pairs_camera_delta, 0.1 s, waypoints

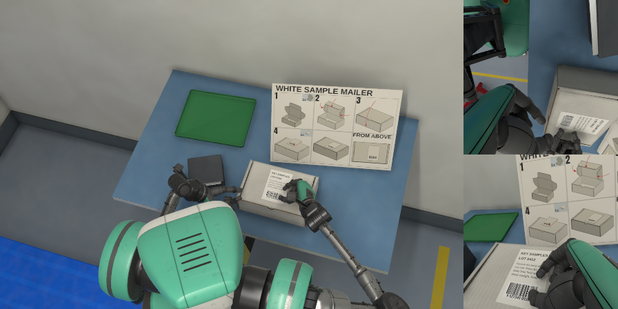R 170 125 1793, -57 15 81, 39 -82 43, 9, tips 15 29 124, 15 64 125, 7 43 74, -10 40 66, -21 39 60. L 20 128 1741, 93 -20 32, 3 -81 -59, 7, tips 15 -31 124, 15 -62 125, 6 -44 74, -10 -41 66, -22 -39 59. Base. Camera 1716, -10 -51 -85

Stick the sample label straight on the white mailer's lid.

R: position x=+1 y=+7 z=+11 grip=+1 thumb thumb_x=+0 thumb_y=-1 thumb_z=+0 index index_x=+0 index_y=+1 index_z=+0 middle middle_x=+0 middle_y=+0 middle_z=+0 ring ring_x=+0 ring_y=+0 ring_z=-1 little little_x=+0 little_y=+0 little_z=+0 | L: position x=+0 y=+0 z=+0 grip=-1 thumb thumb_x=+0 thumb_y=+0 thumb_z=+0 index index_x=+0 index_y=+0 index_z=+0 middle middle_x=+0 middle_y=+0 middle_z=+0 little little_x=+0 little_y=+0 little_z=+0 | base forward=+0 left=+0 turn_left=+0.0
